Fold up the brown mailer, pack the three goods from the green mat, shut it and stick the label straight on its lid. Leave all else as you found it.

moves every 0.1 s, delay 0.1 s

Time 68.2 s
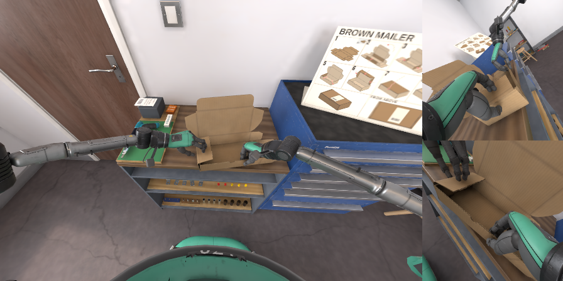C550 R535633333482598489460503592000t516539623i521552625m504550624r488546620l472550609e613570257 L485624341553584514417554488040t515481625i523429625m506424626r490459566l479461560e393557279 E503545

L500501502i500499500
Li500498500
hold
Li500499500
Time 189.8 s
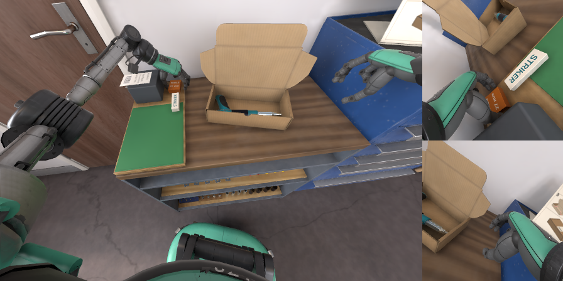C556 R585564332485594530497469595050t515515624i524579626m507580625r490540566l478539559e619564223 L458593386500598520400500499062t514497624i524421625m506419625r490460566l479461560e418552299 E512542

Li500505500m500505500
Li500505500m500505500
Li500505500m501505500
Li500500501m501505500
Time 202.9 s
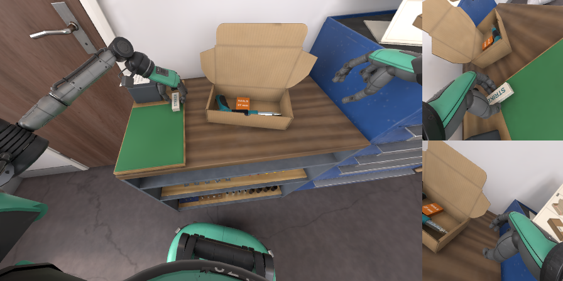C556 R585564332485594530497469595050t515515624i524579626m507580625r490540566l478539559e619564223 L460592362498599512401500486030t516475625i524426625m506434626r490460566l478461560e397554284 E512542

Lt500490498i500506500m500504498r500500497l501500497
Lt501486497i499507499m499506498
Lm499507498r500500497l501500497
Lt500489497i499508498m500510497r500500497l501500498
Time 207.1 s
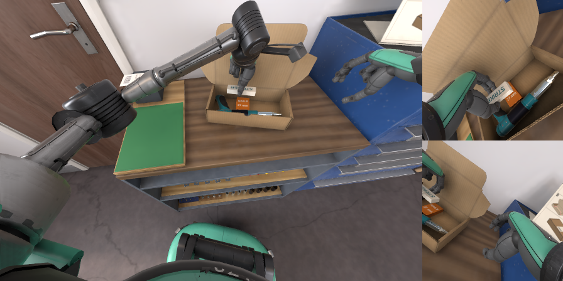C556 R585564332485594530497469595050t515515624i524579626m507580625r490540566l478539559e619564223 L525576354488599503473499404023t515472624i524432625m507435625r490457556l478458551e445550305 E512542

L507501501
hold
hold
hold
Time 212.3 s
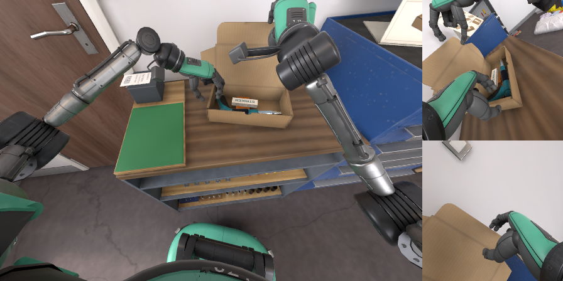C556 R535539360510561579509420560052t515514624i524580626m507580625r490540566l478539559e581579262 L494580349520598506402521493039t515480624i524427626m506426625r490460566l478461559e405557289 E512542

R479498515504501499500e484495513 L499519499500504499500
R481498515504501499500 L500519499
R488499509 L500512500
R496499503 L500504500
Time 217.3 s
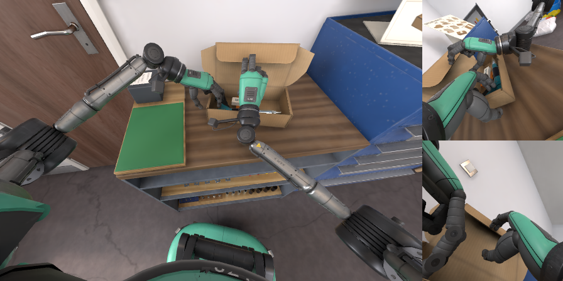C556 R525567362515517597503401517056t515511624i523581626m507583625r490540566l479539559e577590250 L494588349522597505402522499052t515487624i524419626m506420625r490460566l478461560e405560289 E512542

Rm499494499
L500501501
Ri500499499
Ri501500499
L501501500
Ri500502501
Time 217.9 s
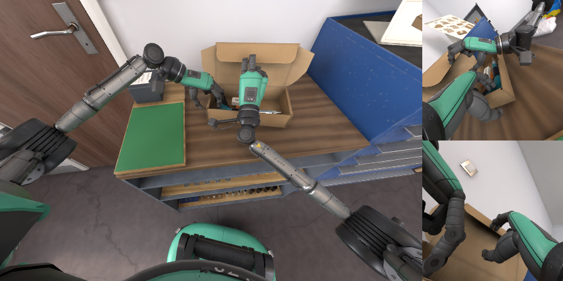C556 R525567362515517597503401517056t515511624i524580625m506582625r490540566l479539559e578590250 L494588349522597505402522499052t515487624i524419626m506420625r490460566l478461560e406560289 E512542

Ri500502501m500495500
R504502496498500500500 L499495500500499499500
R510502486496499502500e516500488 L499485500501497498500
R516501479494498503500 L496479501501492496500
R518500477494498503500m500501500 L493480501501488494500
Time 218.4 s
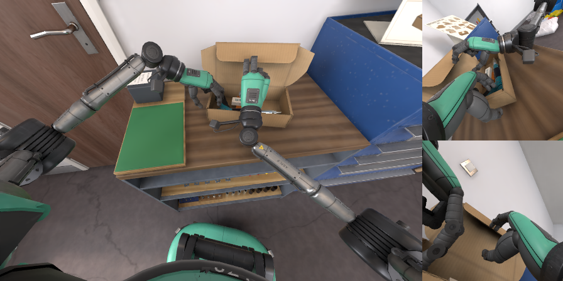C556 R528567358514521597504402521055t515511624i524583626m506578625r490540566l479539559e583590245 L494584349524597506403524496052t515487624i524419626m506420625r490460566l478461560e403559287 E512542

R519499477494497503500m500504500 L489485500502485492500
R520499479493497503500m500505500 L486488500502484491500
R523499483493498503500 L485489501502484491500e475490479
R526499487493498503500 L486489501502485492500
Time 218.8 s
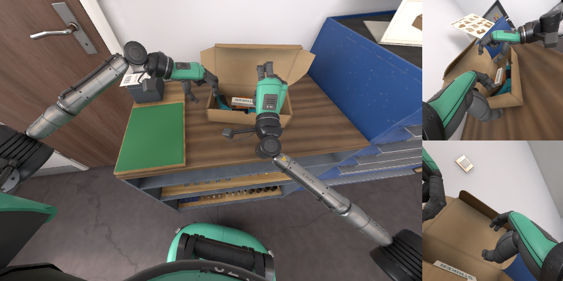C556 R536568348508531595507405531056t515511624i524582626m506582625r490540566l479539559e594589235 L489577350533593515410536475052t515487624i524419626m506420625r490460566l478461560e393556279 E512542

R528498491492497504500 L487490501501485492500
R529497494492497504500e528481486 L490490501501484491500
R529496496492497504500e528478488 L492490502502484491500
R529495498492497504500e526476489 L493490504502484492500
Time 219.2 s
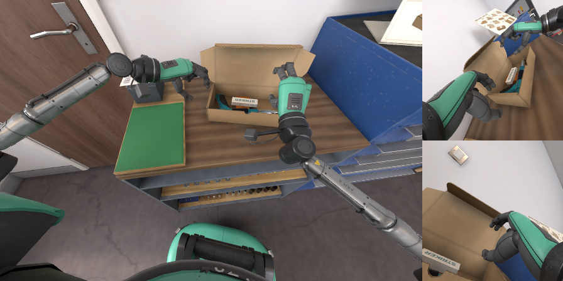C556 R548568345502542591510410542057t515511624i524582626m506583625r490540566l479539559e605581229 L484572351540588526423547456052t515487624i524419626m506420625r490460566l478461560e385551271 E512542

R530495498492497504500 L494491507502484492500
R530494499492497503500 L495491510502485491500
R530494499492497503500 L496491511502485491500
R529493500492497504500 L497491513502484492500
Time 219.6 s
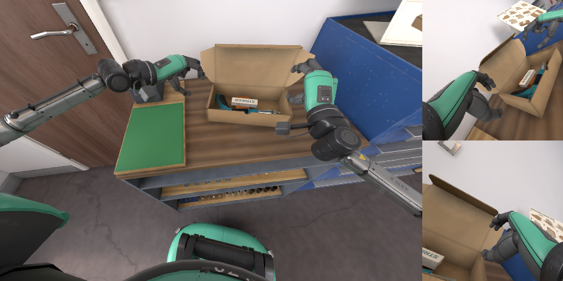C556 R560566344495553585513416553057t515511624i524582626m506583625r490540566l479539559e615570224 L482568355543582538442558443052t515487624i524419626m506420625r490460566l478461560e383551268 E512542

R528493503492497504500 L497492515501484492500
R527493507492497503500 L498492517502484491500
R525492512494498503500 L498492519502484491500
R523492517495498503500 L499492520502484492500
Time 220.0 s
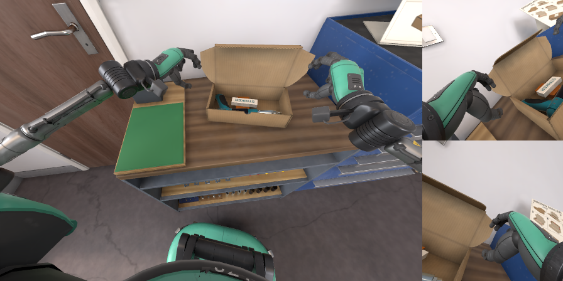C556 R572564346489562578514424563057t515511624i524582626m506583625r490540566l479539559e621559222 L481564362543575550464565433052t515487624i524419626m506420625r490460566l478461560e389563268 E512542

R520493520495498503500 L500493521502484492500
R519493522495498502500 L502494522502484492500
R513494518497499502500 L502495517502487494500
R506496509499500501500 L501497508501493497500
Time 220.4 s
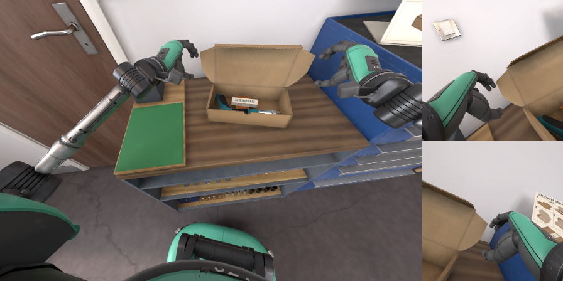C556 R580561355484567573515429569057t515511624i524582626m506583625r490540566l479539559e622555227 L481561371539569561489570429052t515487624i524419626m506420625r490460566l478461560e401577271 E512542

hold
hold
R499500499500500500500
hold
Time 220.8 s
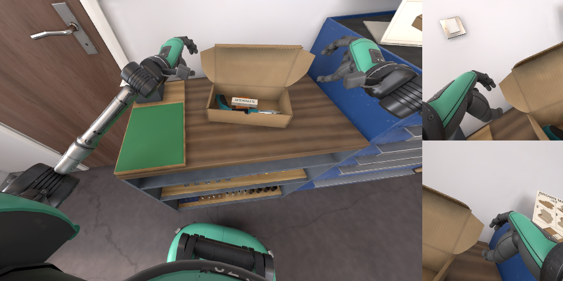C556 R581560356484567572515429569057t515511624i524582626m506583625r490540566l479539559e622555228 L481561372538568563492570429052t515487624i524419626m506420625r490460566l478461560e402578271 E512542

R501500503 L501500503
R502500516 L503500516
R503500531e492503527 L505500531e513495520
R503501539 L507501539
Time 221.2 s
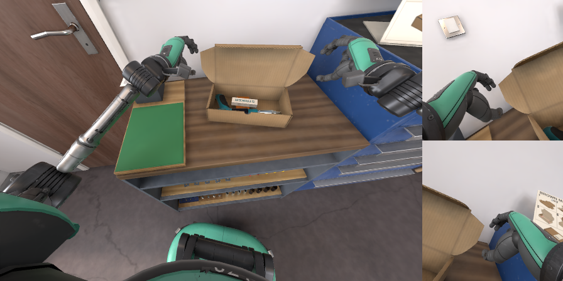C556 R581561361483567572515429569057t515511624i524582626m506583625r490540566l479539559e620556234 L481561377538568563492570429052t515487624i524419626m506420625r490460566l478461560e405577276 E512542

R502500537 L509501536
R496500521 L511499518
R490499504 L511498499
R487498490500500500500 L509498486
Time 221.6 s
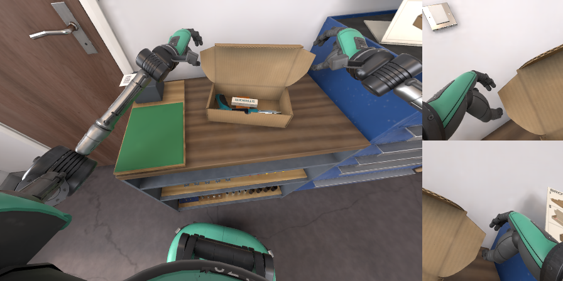C556 R580561372483568572515430569057t515511624i524582626m506583625r490540566l479539559e616557242 L485561388538568563492570429052t515487624i524419626m506420625r490460566l478461560e412576281 E512542

R486498484499499500500 L507498481499501500500
R487499483498498501500 L506499479498502500500
R485500483497497502500 L508500479496503499500
R483501484495497503500 L511501480495504498500t506501500
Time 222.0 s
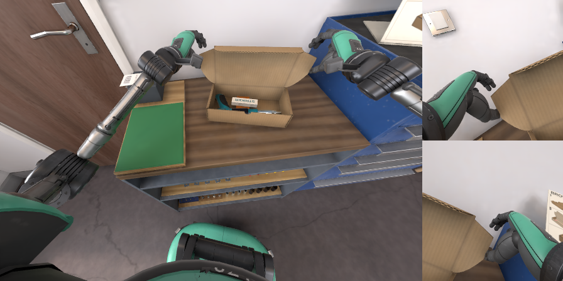C556 R575561366482569570514431571056t510511624i524582626m506583625r490540566l479539559e618556238 L488561381539569561491569428051t509486624i524419626m506420625r490460566l478461560e410577279 E512542

R480502487494496504500t509500501 L514501481493504498500t509501501
R479501489492494506500 L516502482490506497500t512501501
R480502491490492507500t511500501 L515502485489508497500t510500501
R483500493490490507500 L513500487489510498500t507500500
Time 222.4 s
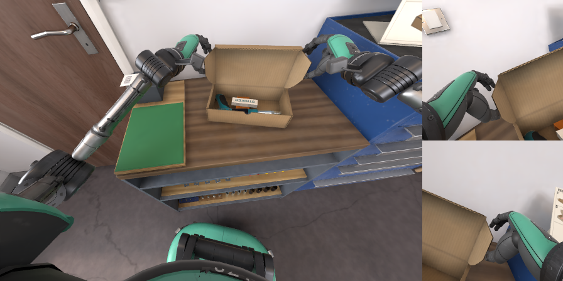C556 R568562360473574561512440579057t513511624i524582626m506583625r490540566l479539559e620552238 L494562373545574549487560421053t515487624i524419626m506420625r490460566l478461560e408575280 E512542

R486498492491489505500t507500500 L510498487490511498500e492484508
R491496494495493503500 L506497491493507498500
Rt505501500
Rt503501500
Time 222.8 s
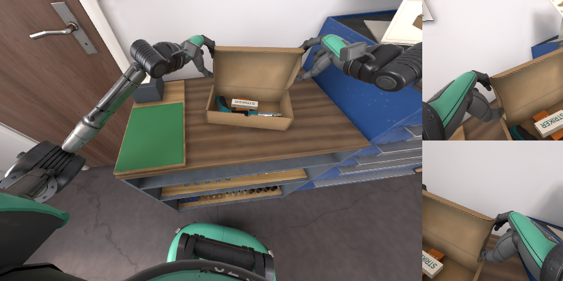C556 R562561357462578549505449586057t517510625i524582626m506583625r490540566l479539559e621548238 L498562368552578534478551417053t517487624i524419626m506420625r490460566l478461560e406571282 E512542

L500499500500500500500t503500500
Rt502502500 Lt502499500
R500500499t500503500i500497500m500497500 L500499499t500497500i500503500m500503500
R498500498t498509500i500492500m500492500 L501500498501500500500t498495500i500505500m500505500
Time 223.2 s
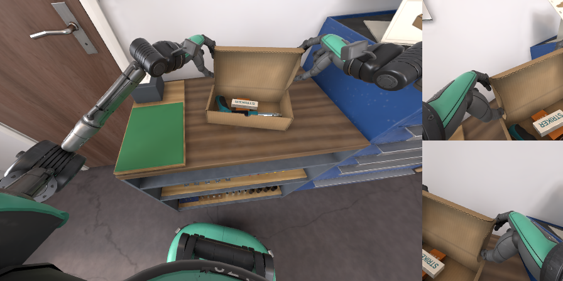C556 R562561357462578549505449586056t517511625i524582626m506582625r490540566l479539559e621548238 L498562368552578534478551417052t517487624i524420626m506420625r490460566l478461560e406571282 E512542

R497500497501500500500t498504500i500496500m500495500 L502500496502500500500t498495500i500505500m500505500
R495500494503500500500t500506500i499498500m500498500r500500499 L502501493503500499500t499495500i500499500m500505500
R495502491505500499500t502512498i499496499m500497499r500500497l500500498 L502502489504500499500t501495500m500504500
R494503487507500499500t503518497i499493498m500494498l501500497 L502503485506500499500m500503500
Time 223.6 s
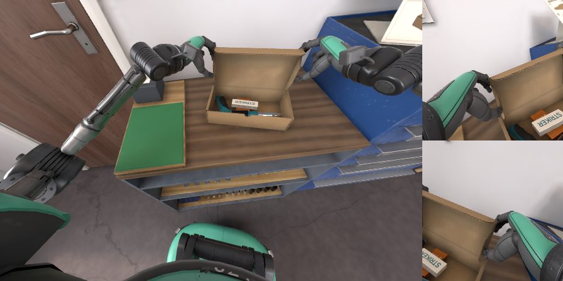C556 R561562355462576552505445584045t513516624i523577625m506577625r490540565l478539559e621549236 L498562365553576537478554419044t513483624i523421626m506427625r490460566l478461560e405572279 E512542

R494503485507500499500i500493499r500500497 L501503484507500499500t502495500
R496502489t503514497i500492499m500493499r500500497l501501497 L501502488505500499500t502499500
R497501496502499500500t503511498i500492500m500494500r500500497 Lt503494499i500504500m500503499r500500499l500500499
Rt502510498i500492499m500495500r500500497l500500498 Lt503487498i500507499m500506498r500500497l501500497
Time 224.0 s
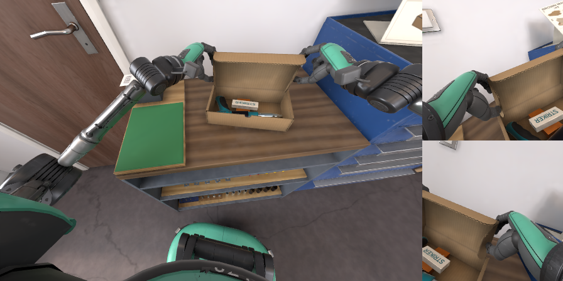C556 R560562351463573557504440580024t514530622i523570624m506568623r490540561l479540555e622551232 L498563361554573542479560423041t513481624i523420626m506429625r490460566l478461559e404575275 E512542

Rt502508499i500492499m500496500r500500497l500500498 Lt504483497i500509499m500508498
Rt502504500i500494499m500498500l500500498 Lt503486497m500505498r500500497l501499497
Rt502501501i500496500m500500501r500501498l500501498 Lt503488497i500508499m500507498r500500497l501500497
Rt501498501i500498500m500501501 Lt502495499i500505500m500504500l500500498
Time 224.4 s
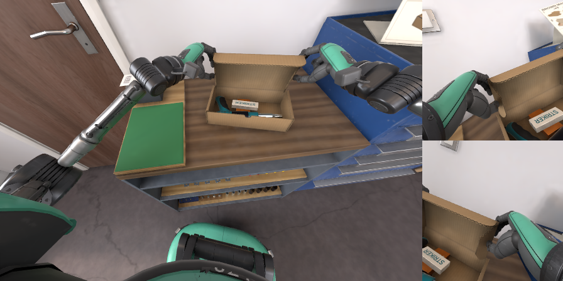C556 R560562351462573557504440580019t514532623i523568625m506565624r491540558l479540553e622552232 L498563361554573542479560423021t514468622i523427625m506436623r490460562l479460556e404575275 E512542

R498503496501500499500t501496501i500499500m500503501r499502500 L501502496502500500500t502501501i500503500m500502501r500500497l500500498
R497507488505500499500t501498501i500498500m500500501r499501501l500500501e501506487 L499506488505500499500t502504502i500501500m500500501r500500497l500500498
R496510481509500499500t502498501m500500501r500500503l500500502e501512479 L498510481508500498500m500501501r499499498l500499498
R494513477511500498500t502498501r500499503l500499503e499518476 L497513477510500498500l500499500
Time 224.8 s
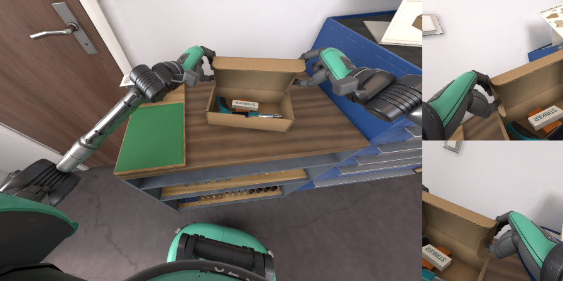C556 R559564347463569563504434575022t513530623i523568625m506566625r490542559l478541553e622554227 L497564358554569547480565427022t513469623i523428625m506436625r490460559l479460553e402578270 E512542

R494516478511500498500i500498500r500499503l501499503e495524475 L498515478511500498500t502502501m500501500r500499501l500499501
R494518480510499498500t502498501m500501500r500500503l501499503e491528475 L498517480511500498500t502502501r500499502l500500502
R495519482510499498500 L498518482510501498500t502502501r500500503l500501503
R495519485509499498500t502498500r500500502 L499518485509501499500t502502500r500500503
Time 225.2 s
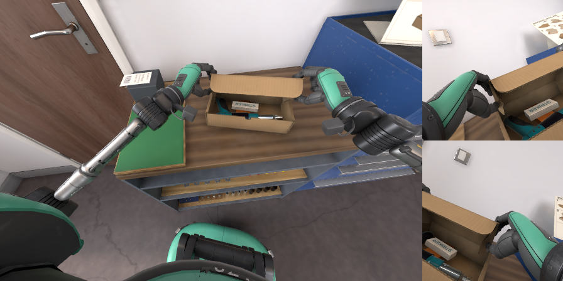C556 R557570339465559573501423564025t513528624i523568626m506567625r490541563l479539557e619565216 L496570350556559558482577438024t513471624i523429625m506435625r490459561l478460555e402586255 E512542

R497516489507500499500l500500501 L499515488507500499500l501501502
R498510494 L500509493r500500502l501500502
Rr500500501l500500501 Lm500502500
Lt503500501
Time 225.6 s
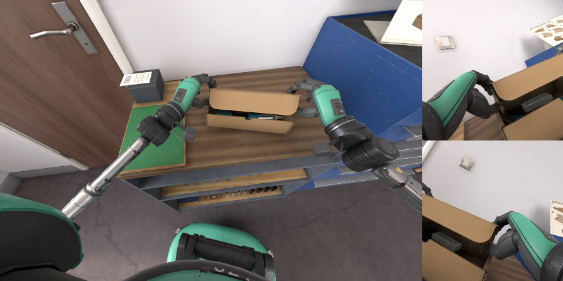C556 R557574336466555576501419558027t512526624i524568626m506568625r490541564l479539558e614573211 L496574347557555561483581444026t513473624i523429625m506435626r490459564l479460558e404590248 E512542

hold
R504499500498500500500i500499500 Li501499500r500500501
R515492500494500499500t503498501i500501500m500502500r500499501l500500501
R521483502489500498500t502495501i500505500m500505500 Lt502501500
R516479504486501498500t502494500i500506500m500507500r500500501
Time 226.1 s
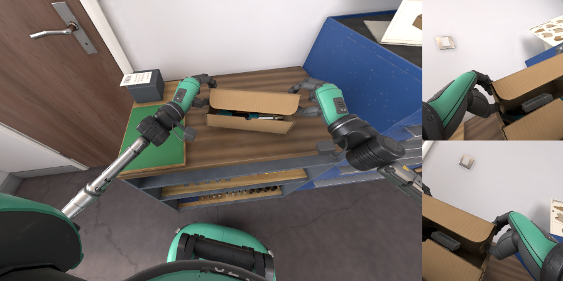C556 R561572336466559573500422563029t514524625i524569626m506569625r490540565l478539559e621560213 L496574347557555561483581444026t513472624i524428625m506434626r490459565l479460558e404590248 E512542

R510480505484502498500r500500501
R506480506483502498500 Ll500500501
R504479506482501498500t500499500
R502480505481501498500
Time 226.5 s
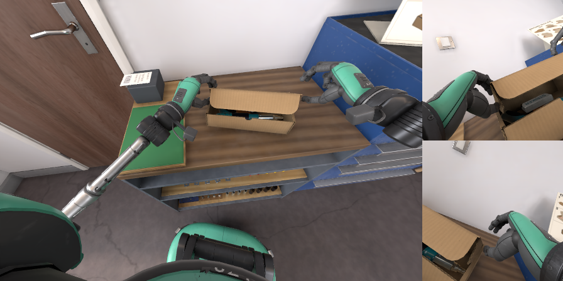C556 R565565338470577557499440580040t515519624i524574626m506575625r490540566l478539559e626544220 L496574347557555561483581444027t513473624i524428625m506434626r490459565l479460558e404590248 E512542

R500482505481500498500
R500485505482500498500
R497488504482500498500
R488491500483501496500
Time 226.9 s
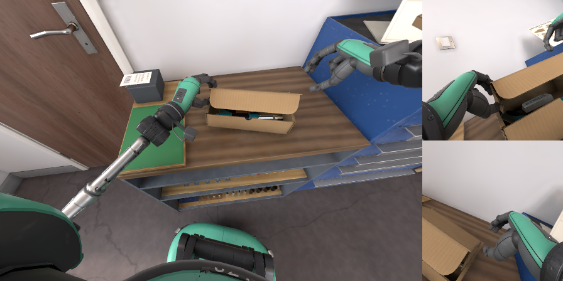C556 R565559339473590534497464593041t515519624i524574626m506575625r490540566l478539559e624541231 L496574347557555561483581444027t513473624i524428625m506434626r490459565l479460559e404590248 E512542

R477494496486501494500
R464497492489502493500
R454499490493503493500
R451502490498505493500
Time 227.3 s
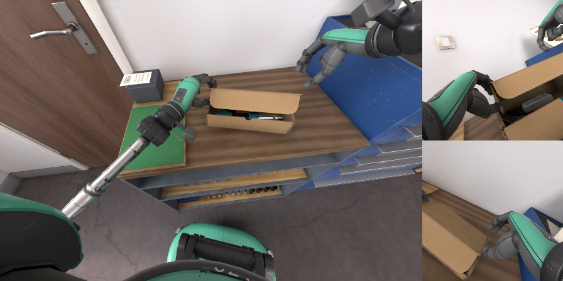C556 R553557336482597516497483599041t515519624i524574626m506575625r490540566l478539559e618541247 L496574347557555561483581444027t513473624i524428625m506434626r490459565l479460559e404590248 E512542

R451505491502508494500
R453510492504510494500e473502537
R457514493506511494500e470502535
R469516496507510494500
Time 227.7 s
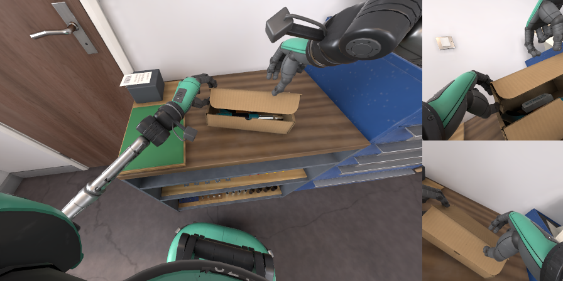C556 R533560332494598521507480598041t515519624i524574626m506575625r490540566l478539559e607543262 L496574347557555561483581444027t513473624i524428625m506434626r490459565l479460559e404590248 E512542

R481516499508507496500
R490516502509504498500
R496515504509503498500
R499509503
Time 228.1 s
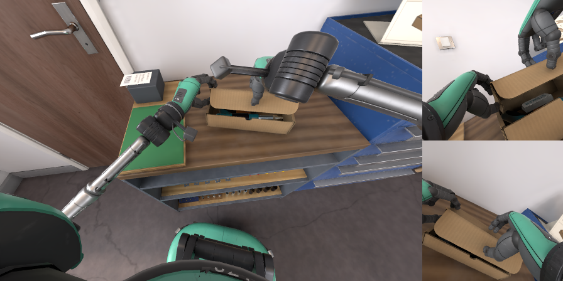C556 R526567332502594533516467593041t515519624i524574626m506575625r490540566l478539559e602547267 L496574347557555561483581443027t513473624i524428625m506434626r490459565l479460559e404590248 E512542

hold
R500501501
hold
hold
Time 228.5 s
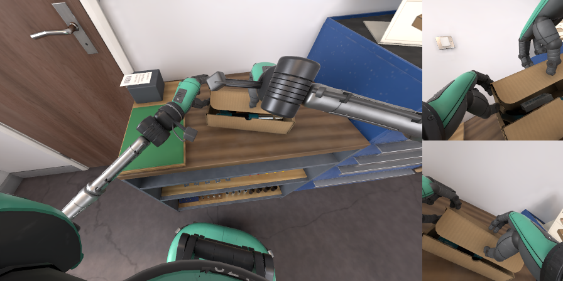C556 R526568333503593535516465592041t514519624i524574626m506575625r490540566l478539559e602547267 L496574347557555561483581443027t513474624i524428625m506435626r490459565l479460559e404590248 E512542

R501502500505499500500i500496500m500497500
R501504499509499499500i500494500m500495500 Lt502502500m500499499
R501506498511499498500m500495500 Lt502504500i500499500m500494499r500501501
R501506498511499498500t501502500i500499500m500500499 L500500500t502506500m500492500l500501501
